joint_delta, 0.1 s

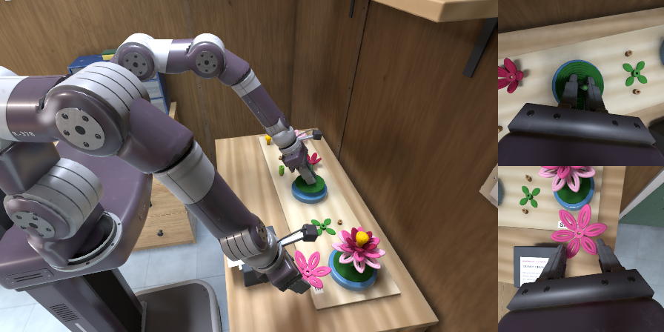R joints 19 -7 83 77 84 15 68, 450 -265 131, 47 10 -87, 21 -98 0, 57. L joints -8 52 28 67 81 10 83, 625 73 80, 47 -24 -85, -44 -90 0, 18. Torso joints 788. Base. Camera 314 -562 699, 13 76 -63, 98 -21 -5

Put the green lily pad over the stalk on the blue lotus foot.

R500500500500500500500494 L500509527467519499481495 B500500500
